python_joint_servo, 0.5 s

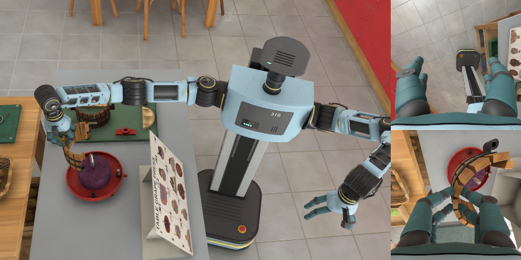R joints 92 73 -53 35 -121 115 31, 360 -696 302, -2 6 -100, -27 96 6, 5, tips 19 -9 130, 19 11 131, -19 10 131, -19 -11 130. L joints 141 37 -123 82 127 -98 125, 485 226 415, 0 0 -100, 0 -100 0, 112, tips 19 66 131, 19 -66 131, -19 -66 131, -19 66 131. Torso joints 735. Base. Camera 1073 -200 1453, -61 -3 -79, -19 97 11
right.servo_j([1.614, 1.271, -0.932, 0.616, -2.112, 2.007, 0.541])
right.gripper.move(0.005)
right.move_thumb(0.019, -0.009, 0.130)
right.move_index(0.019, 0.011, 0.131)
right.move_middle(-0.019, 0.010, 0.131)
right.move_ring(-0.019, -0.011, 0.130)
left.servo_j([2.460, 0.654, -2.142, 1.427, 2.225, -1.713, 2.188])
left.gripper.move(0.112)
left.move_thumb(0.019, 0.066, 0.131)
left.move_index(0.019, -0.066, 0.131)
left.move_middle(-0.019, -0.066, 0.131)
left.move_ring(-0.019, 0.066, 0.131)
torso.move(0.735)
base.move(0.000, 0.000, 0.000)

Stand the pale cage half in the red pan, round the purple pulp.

right.servo_j([1.432, 1.339, -0.916, 0.714, -1.960, 1.929, 0.602])
right.gripper.move(0.000)
right.move_thumb(0.018, 0.002, 0.125)
right.move_index(0.019, -0.009, 0.121)
right.move_middle(-0.019, -0.010, 0.120)
right.move_ring(-0.019, 0.006, 0.123)
left.servo_j([2.458, 0.652, -2.142, 1.423, 2.225, -1.714, 2.187])
